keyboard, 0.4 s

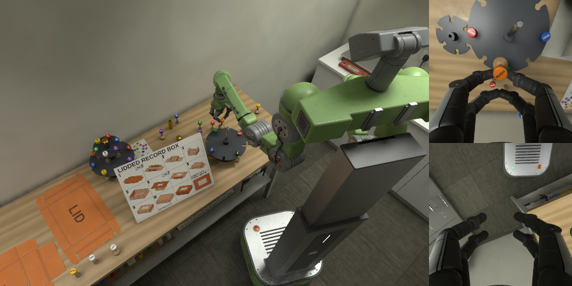R 680 1133 1059, 0 100 0, -97 0 -24, 46, tips 18 -31 146, 18 31 147, -18 31 147, -18 -31 147. L 70 1121 1043, 1 100 0, -78 1 -63, 16, tips 18 15 145, 18 -17 145, -18 -6 142, -18 3 141. Base. Camera 1324, 3 79 61, 100 -4 0

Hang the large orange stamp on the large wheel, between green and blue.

L> a88 f32 s37 x15
